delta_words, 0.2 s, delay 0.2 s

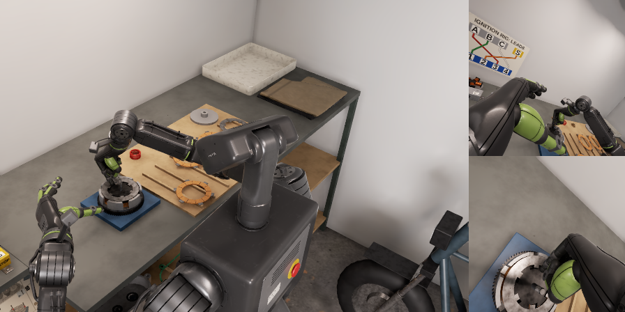R -279 1032 1271, 22 96 -16, -77 28 58, 0, tips 21 44 80, 17 46 124, 6 44 75, -10 40 66, -22 39 60. L -283 803 928, 39 24 89, 87 24 -44, 96, tips 15 12 123, 21 -106 124, 4 -106 125, -13 -107 122, -28 -104 102. Base. Camera 1107, 5 58 81, 100 -9 0

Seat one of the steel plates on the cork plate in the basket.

R down 3 near 6 tipaway 0t500500500i499503501m500500500r500500500l500500501 L right 0 B500500500
